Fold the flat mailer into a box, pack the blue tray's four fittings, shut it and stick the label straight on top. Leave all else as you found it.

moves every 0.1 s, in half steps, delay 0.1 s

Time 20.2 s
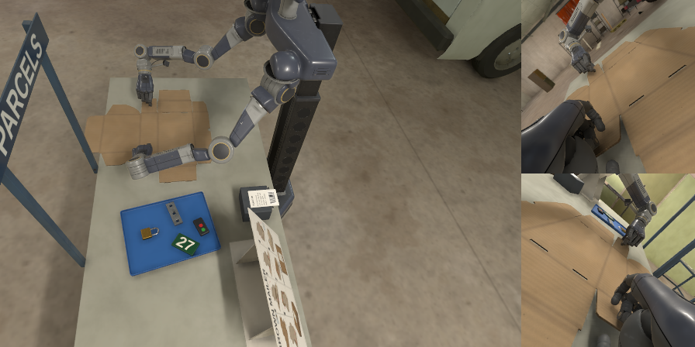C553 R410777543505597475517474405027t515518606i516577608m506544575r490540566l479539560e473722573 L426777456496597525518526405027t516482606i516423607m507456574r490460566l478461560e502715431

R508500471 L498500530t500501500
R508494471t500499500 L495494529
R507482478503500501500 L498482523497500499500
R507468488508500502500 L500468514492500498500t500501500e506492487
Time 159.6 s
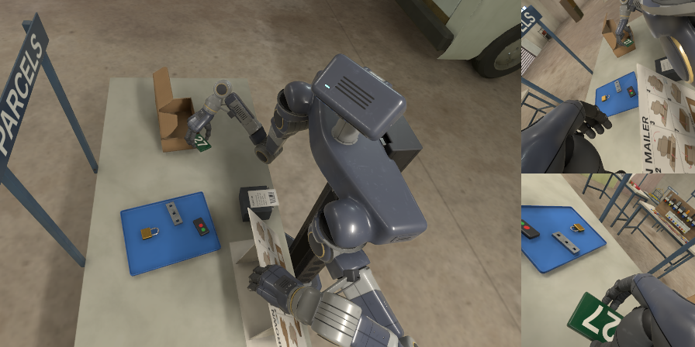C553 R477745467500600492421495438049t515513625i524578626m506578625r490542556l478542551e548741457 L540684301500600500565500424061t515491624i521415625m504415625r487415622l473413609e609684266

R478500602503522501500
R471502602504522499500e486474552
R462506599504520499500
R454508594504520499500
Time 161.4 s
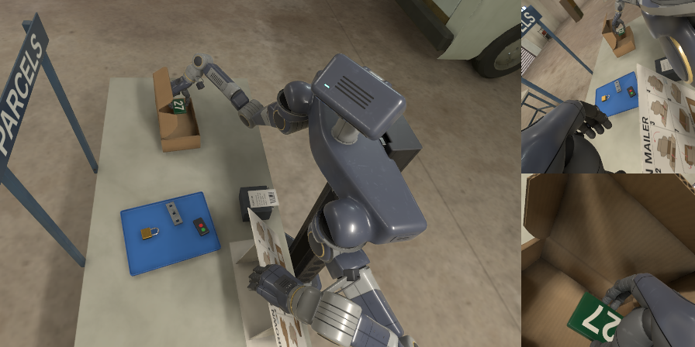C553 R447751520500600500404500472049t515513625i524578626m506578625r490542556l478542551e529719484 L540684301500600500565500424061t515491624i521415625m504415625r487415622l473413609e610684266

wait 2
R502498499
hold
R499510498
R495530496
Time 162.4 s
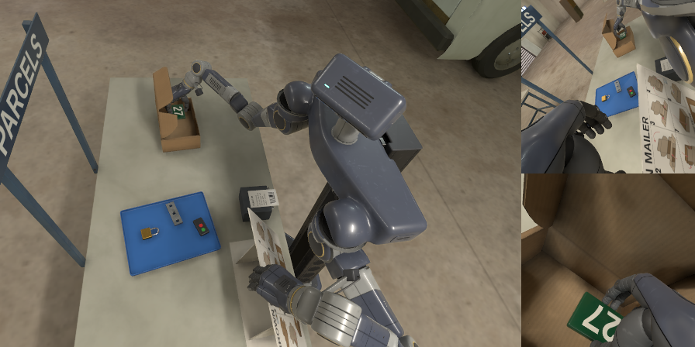C553 R446761519500600500404500472049t515513625i524578626m506578625r490542556l478542551e528721482 L540684301500600500565500424061t515491624i521415625m504415625r487415622l473413609e610684266

R503548501
R503534501
R502522499
R502514499
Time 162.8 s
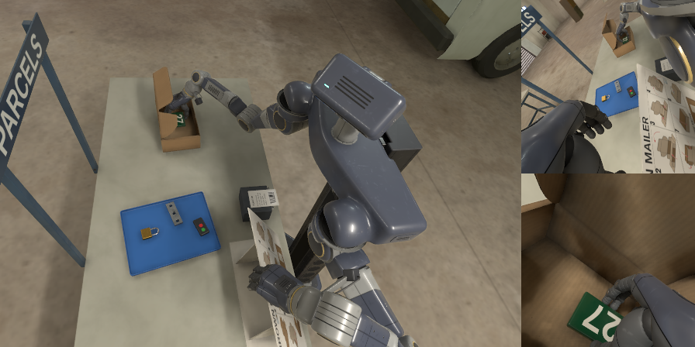C553 R446772519500600500404500472049t515513625i524578626m506578625r490542556l478542551e528722480 L540684301500600500565500424061t515491624i521415625m504415625r487415622l473413609e610684266

R502508499t500512499i500494499m500494499
Rt500501500i500499500m500499500
Rt500499500i500502500m500502500
Rt500498500i500503500m500503500
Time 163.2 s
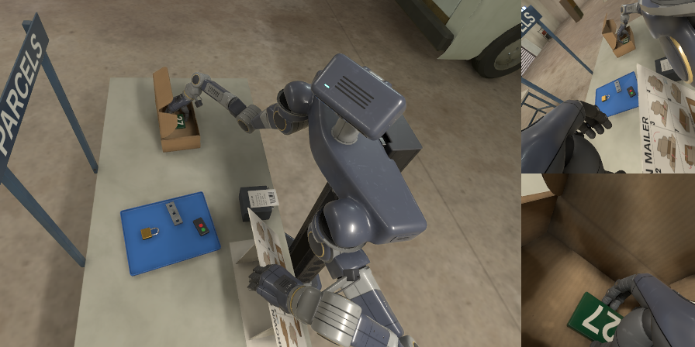C553 R446774519500600500404500472051t515512625i524578625m506578625r490542556l478542551e527722479 L540684301500600500565500424061t515491624i521415625m504415625r487415622l473413609e610684266

Rt500497500i500504500m500504500
Rt500495500i500507500m500506500r500499502l500499501
Rt500496500i500505500r501497503l501497503
Rt500499500r500499506l501498505
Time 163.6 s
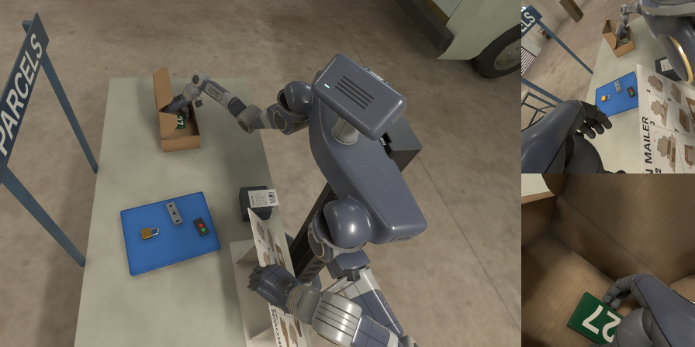C553 R446774519500600500404500472059t515509625i524582626m506582625r490542556l478542551e527722479 L540684301500600500565500424061t515491624i521415625m504415625r487415622l473413609e610684266

hold
Rr500500503l500500502
Rr500500502l500500503
R502494499r500500502
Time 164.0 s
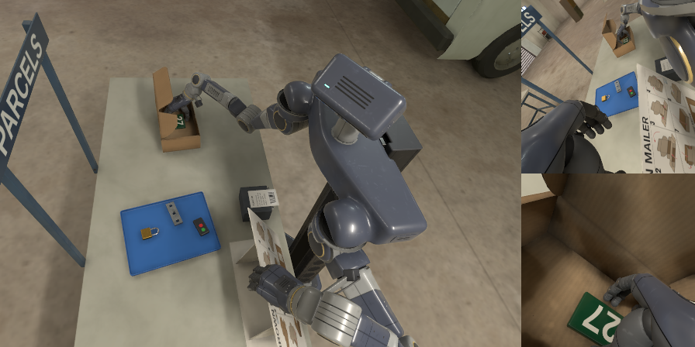C553 R446774519500600500404500472063t515507625i524585626m506586625r490540562l479540556e527722479 L540684301500600500565500424061t515491624i521415625m504415625r487415622l473413609e610684266

R502486499r500500502
R503478501r500500502l500500502e505496508
R503480501r500500502
R503488501r500500502
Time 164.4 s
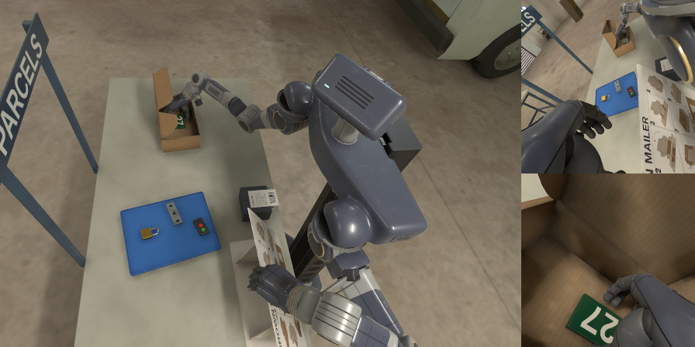C553 R446772519500600500404500472063t515508625i524585626m506586625r490540564l478539558e528722480 L540684301500600500565500424061t515491624i521415625m504415625r487415622l473413609e610684266

Rl501500501
hold
hold
R503476501
R508452502
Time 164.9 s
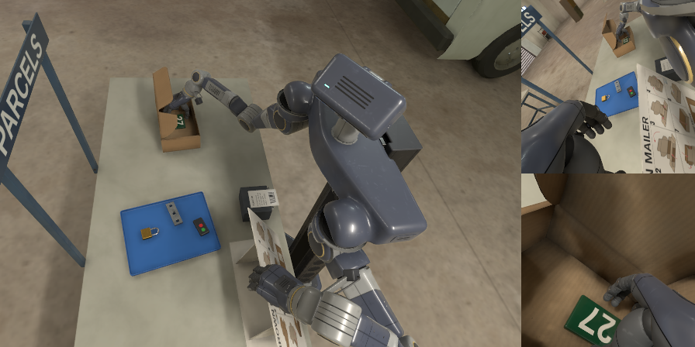C553 R446771519500600500404500472063t515508625i524585626m506586625r490540566l479539560e528722480 L540684301500600500565500424061t515491624i521415625m504415625r487415622l473413609e610684266

R519432497500498500500
R532424487498498501500t500503500i500496500m500496500
R550434470498496504500t500504500i500495500m500495500
R567452452498494504500m500495500
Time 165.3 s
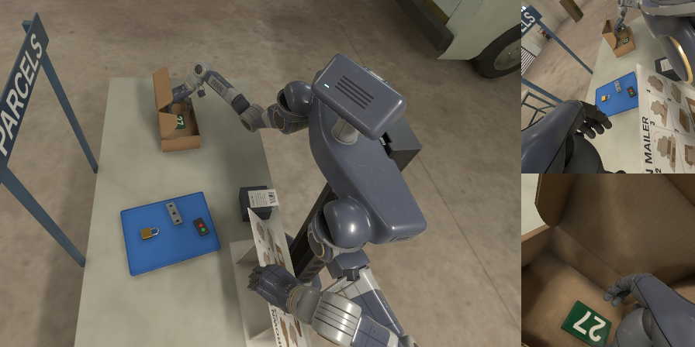C553 R449757518500600500404499471062t515508625i524585626m506585625r490540566l479539560e531722481 L540684301500600500565500424061t515491624i521415625m504415625r487415622l473413609e610684266

R574466438495492503500t500504500i500496500m500496500
R574474426494492502500t500504500i500497500m500497500
R567480416494492502500t500504500
R560484409496490501500t500505500i500497500m500497500r500500499l500500499e539536451
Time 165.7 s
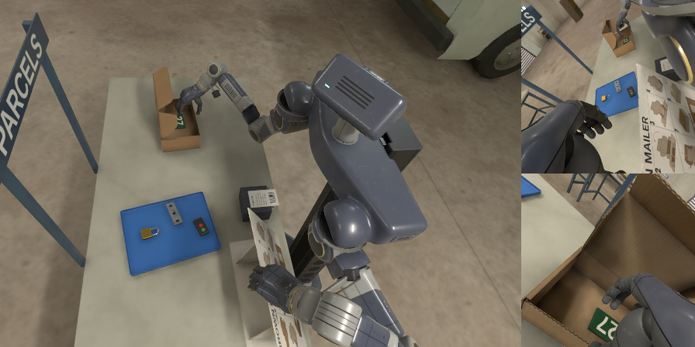C553 R464749505496600498406496467051t515513625i524579626m506579625r490540566l479539560e541732473 L540684301500600500565500424061t515491624i521415625m504415625r487415622l473413609e610684266

R546488401496490498500t500501500i500499500m500499500r499500500l500500499
R532492396496490498500r499500500l500499500
R519498393496490498500i500501500m500501500r500500501l500500501
R509502392498492497500
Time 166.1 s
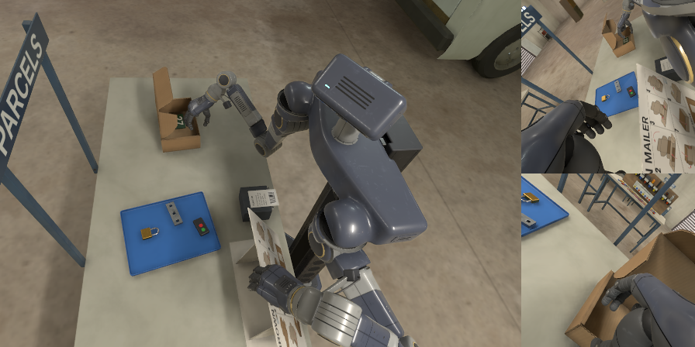C553 R474746484497600495408495461047t515516625i524577626m506577625r490540566l479539559e548739462 L540684301500600500565500424061t515491624i521415625m504415625r487415622l473413609e609684265

R499506391498492494500
R491508391499494496500
R485512393501494497500
R482512395501494497500l500500499
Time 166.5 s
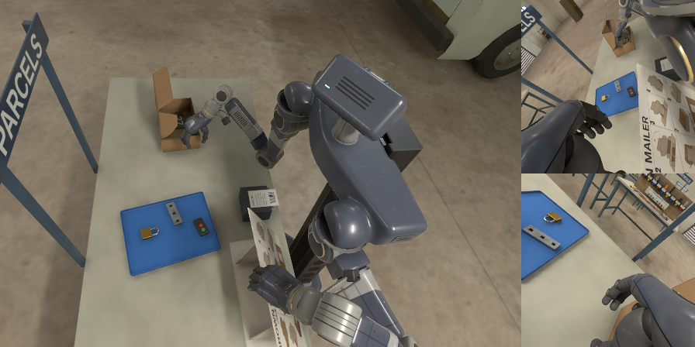C553 R474747460500600495410498456048t515515625i524578626m506578625r490540567l479539560e550742451 L540684301500600500565500424061t515491624i521415625m504415625r487415622l473413609e609684265

R479514394
R477514395500496500500
R477516395502496499500
R477516395e491500504
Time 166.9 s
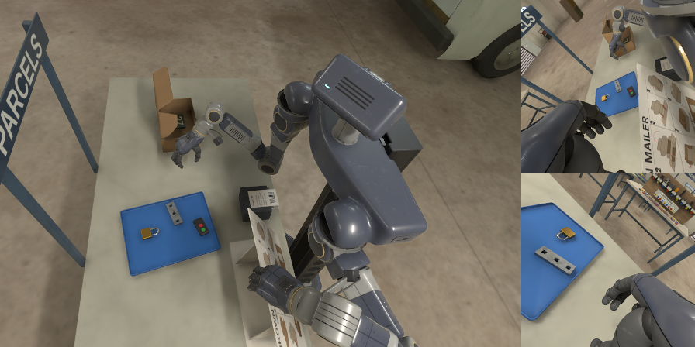C553 R469750437502600496412500453048t515515625i524578626m506578625r490540567l478539559e551743445 L540684301500600500565500424061t515491624i521415625m504415625r487415622l473413609e609684266

R479516394501498502500
R481516398502498503500
R484516398502498503500
R486518402502500503500
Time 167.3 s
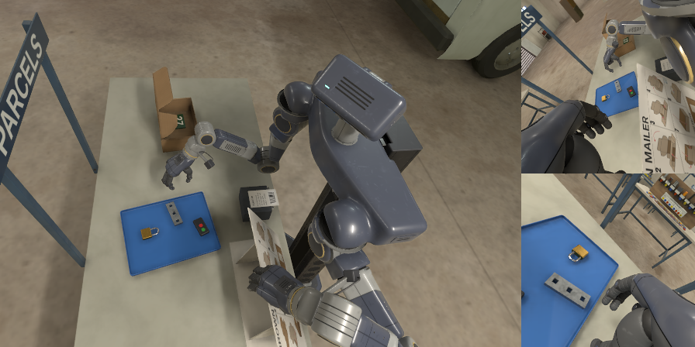C553 R464754413502600498413501451048t515515625i524578626m506578625r490540567l478539559e547743446 L540684301500600500565500424061t515491624i521415625m504415625r487415622l473413609e609684265

R490526423502500503500
R494534447
R497536473
R500532493
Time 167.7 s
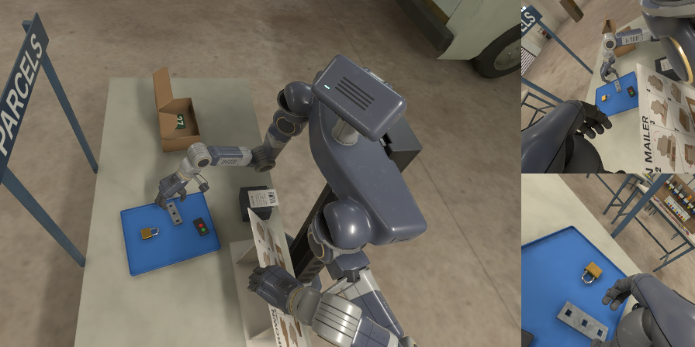C553 R461760396501600500413501451048t515515625i524578626m506578625r490540567l478539559e542742446 L540684300500600500565500424061t515491624i521415625m504415625r487415622l473413609e610684266

R501518502
hold
hold
hold
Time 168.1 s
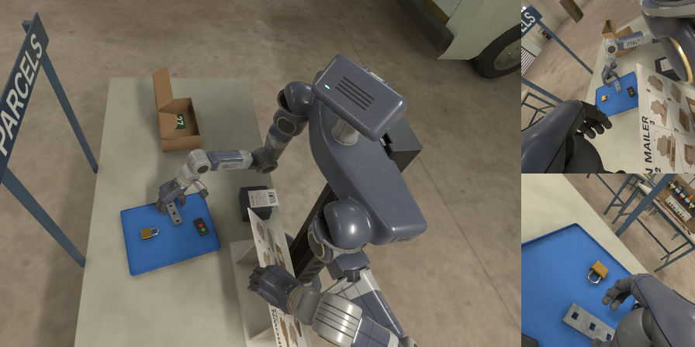C553 R461764395500600500413500451048t515515625i524578626m506578625r490540567l478539559e544743445 L540684301500600500565500424061t515491624i521415625m504415625r487415622l473413609e610684266

hold
R502498503
R502498506
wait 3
R501510502501500502500
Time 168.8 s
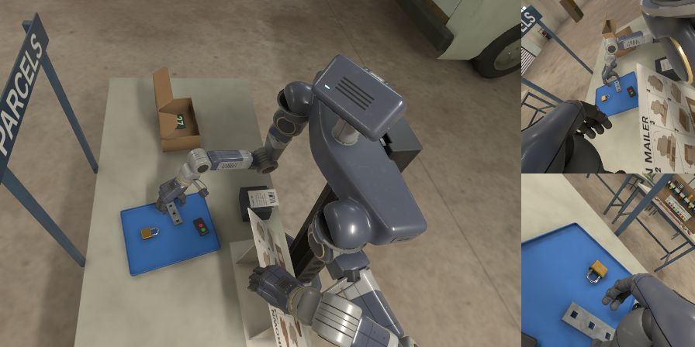C553 R461764395500600500413500451048t515515625i524578626m506578625r490540567l478539559e545743444 L540684301500600500565500424061t515491624i521415625m504415625r487415622l473413609e610684266

R503522501
R503528501
R501530502
R501528502
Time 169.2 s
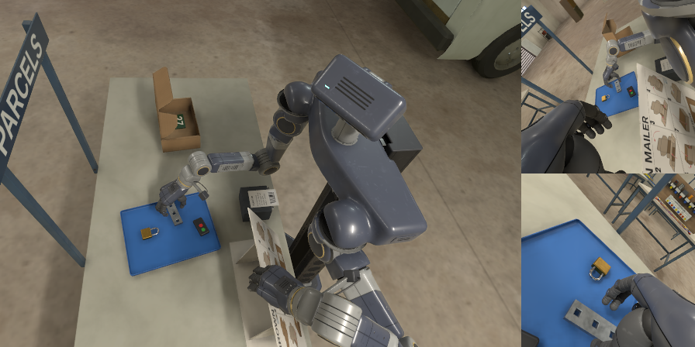C553 R461768395500600500413500451048t515515625i524578626m506578625r490540567l478539559e547744443 L540684301500600500565500424061t515491624i521415625m504415625r487415622l473413609e610684266

R501522502
R501516502
R501510502
R501504502
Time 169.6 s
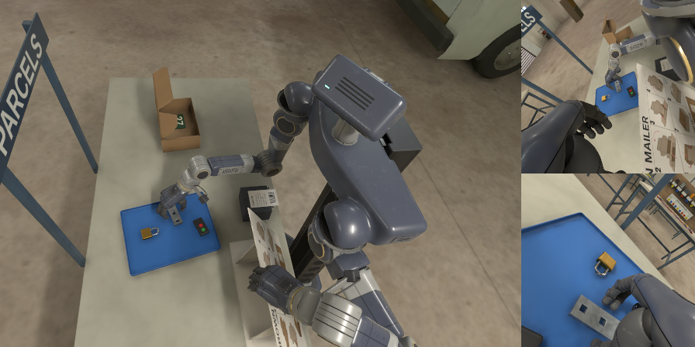C553 R461773395500600500413500451048t515515625i524578626m506578625r490540567l478539559e549744442 L540684301500600500565500424061t515491624i521415625m504415625r487415622l473413609e610684266

hold
hold
Rt500506500i500495500m500495500
R501500502
Ri500495500m500495500
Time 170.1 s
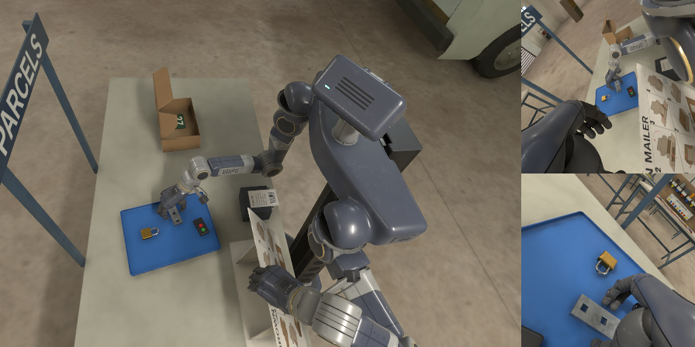C553 R461774395500600500413500451044t515517625i524576626m506576625r490540567l478539559e550744442 L540684301500600500565500424061t515491624i521415625m504415625r487415622l473413609e610684266

Rt500505500i500494500m500495500
Rt500505500i500494500m500495500
Rt500505500i500494500m500495500
Rt500506500i500494500m500495500
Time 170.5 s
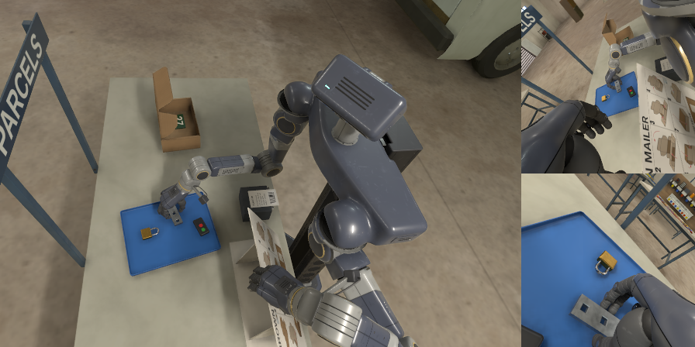C553 R461774395500600500413500451033t515522625i524569626m506570625r490540567l478539559e549744442 L540684301500600500565500424061t515491624i521415625m504415625r487415622l473413609e609684265

Rt500506500i500500499m500495500
Rt500503500i500498500m500499500
Rt501510497i499495498m500497498r500500498
Rt502518495i499490498m500493497r500500497l501500497
Rt502524493i498488497m500490496
Rr500500497
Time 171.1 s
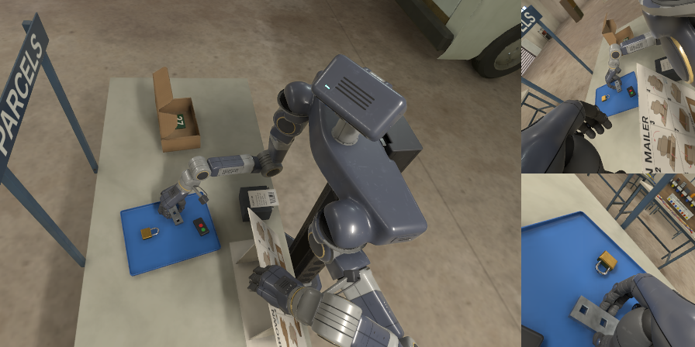C553 R461774395500600500413500451028t515524625i524566625m506567625r490540565l478539559e549744442 L540684301500600500565500424061t515491624i521415625m504415625r487415622l473413609e609684265

Rm499490496r500500497l501501497
hold
Rr500500497
R501496502r500500497l500500498
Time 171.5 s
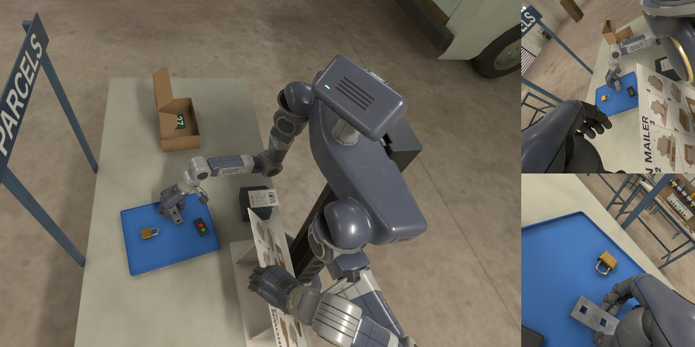C553 R461774395500600500413500451027t515524625i523566625m506566625r490540561l479540555e549744442 L540684301500600500565500424061t515491624i521415625m504415625r487415622l473413609e609684265

R501488502
R501476502r500501497l500500498
R501464502
R501468502
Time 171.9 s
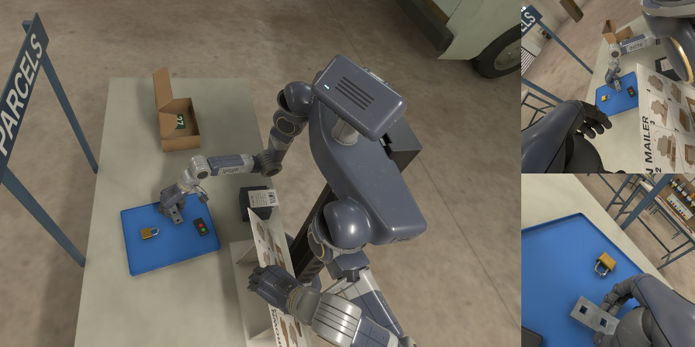C553 R461772395500600500413500451027t515525625i523566626m506566625r490540559l479540553e549744442 L540684301500600500565500424061t515491624i521415625m504415625r487415622l473413609e609684265

R501482502r500501499l500501499
hold
hold
Rr499501499l500501499
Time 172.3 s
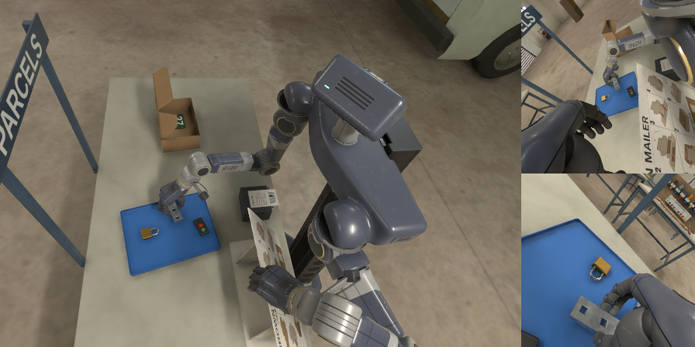C553 R461768395500600500413500451027t515525625i523566626m506566625r490541557l478541551e547744443 L540684301500600500565500424061t515491624i521415625m504415625r487415622l473413609e610684266

R502488503
R502470511e487496513
R500458529498500501500
R497454554497500502500
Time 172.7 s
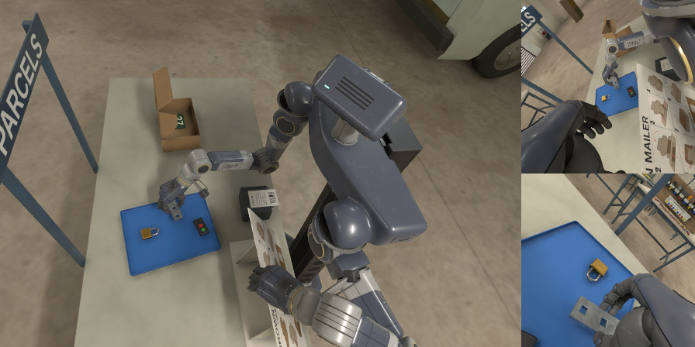C553 R461764397499600500413500451027t515525625i523566626m506566625r490542556l478542551e546743444 L540684300500600500565500424061t515491624i521415625m504415625r487415622l473413609e610684266

R496456579497500502500
R499466598497500502500
R503474608495500503500
R510476611495500503500
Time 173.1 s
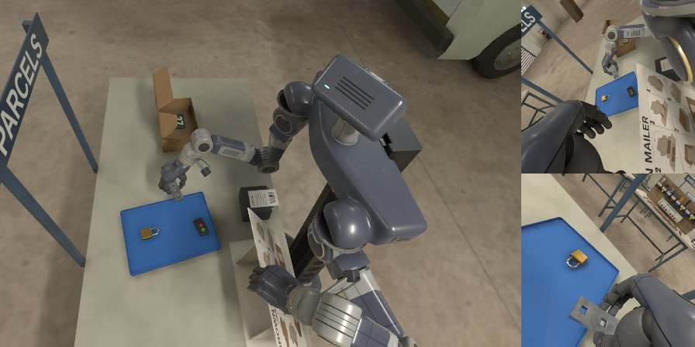C553 R460756414498600497413496451027t515525625i523566626m506566625r490542556l478542551e547743445 L540684301500600500565500424061t515491624i521415625m504415625r487415622l473413609e610684266

R516476609496502501500
R520476608496504501500
R525478608496506501500
R528480606496508501500
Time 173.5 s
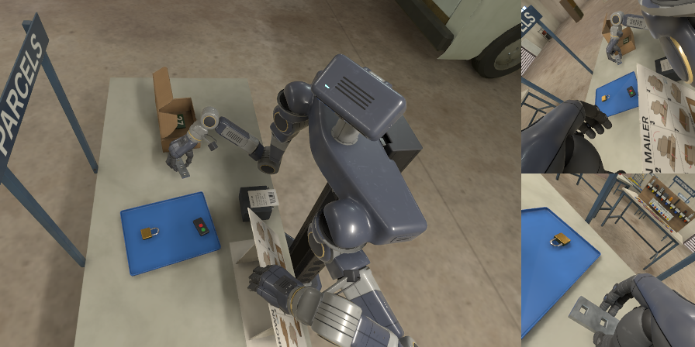C553 R463751438496600493412493453027t515525625i523566626m506566625r490542556l478542551e550743446 L540684301500600500565500424061t515491624i521415625m504415625r487415622l473413609e610684266

R528480606496510498500e500494529
R529482607496510498500e496492538
R528488609498510497500
R519490607499512496500
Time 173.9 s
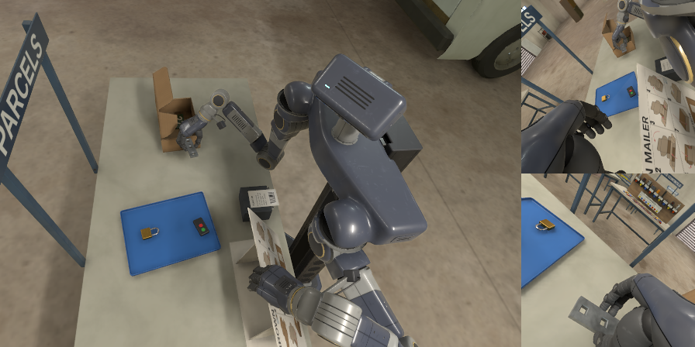C553 R470748461496599490409492460027t515525625i523566626m506566625r490542556l478542551e550742451 L540684301500600500565500424061t515491624i521415625m504415625r487415622l473413609e610684266

R504494605502514496500
R484502601504512495500
R461508590507510496500
R439512575511508498500
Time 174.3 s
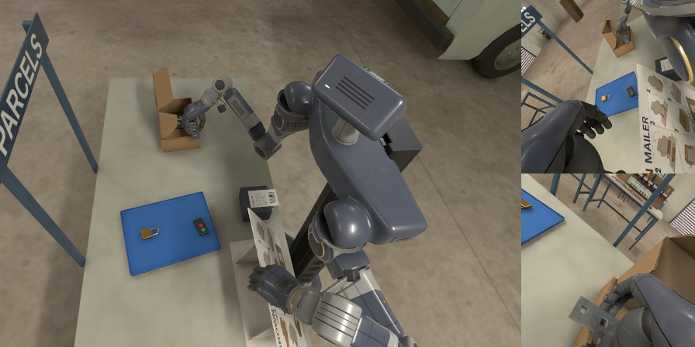C553 R469748483499600492405496468027t515525625i523566626m506566625r490542556l478542551e547739461 L540684301500600500565500424061t515491624i521415625m504415625r487415622l473413609e609684265

R433512555512506500500
R445510536511504498500
R464506518
R484502505
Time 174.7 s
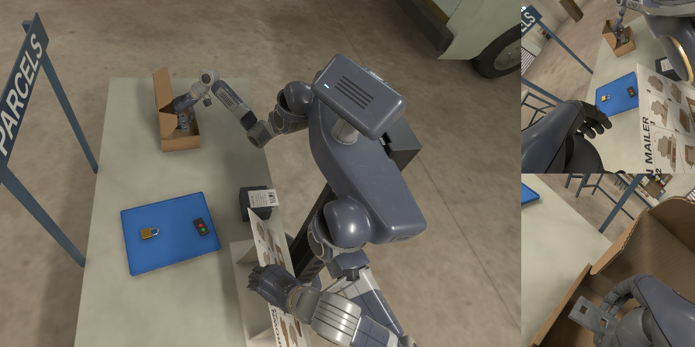C553 R456750495501600499404500471027t515525625i523566626m506566625r490542556l478542551e539733470 L540684301500600500565500424061t515491624i521415625m504415625r487415622l473413609e609684266

hold
R502496499503500501500
hold
R502498499501500502500
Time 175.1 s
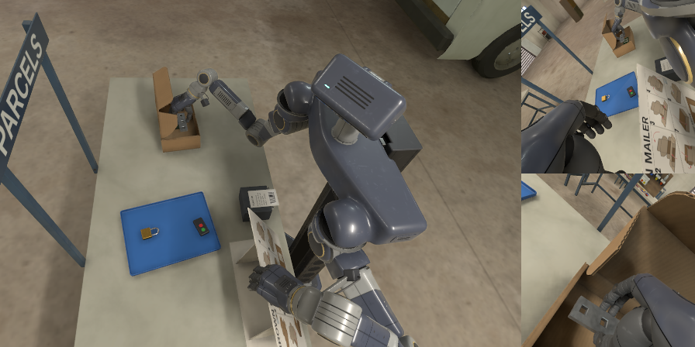C553 R455751495500600500404500472027t515525625i523566626m506566625r490542556l478542551e538732471 L540684301500600500565500424061t515491624i521415625m504415625r487415622l473413609e610684266

hold
hold
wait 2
R503498498e505498504
hold
